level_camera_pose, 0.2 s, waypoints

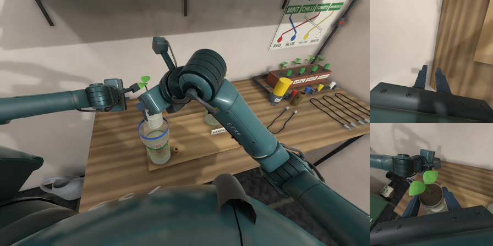R -97 251 307, -60 63 49, 63 -1 77, 53. L -251 375 496, -5 58 81, 9 81 -57, 22. Base. Head 14 48. Camera 1324, 0 75 67, 100 0 0
R476563327440563549563499577053 L437594374495558581509581443022 B500500500 E500500

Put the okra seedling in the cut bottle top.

R474564327440563549562499578048 L438594374495558582509582443022
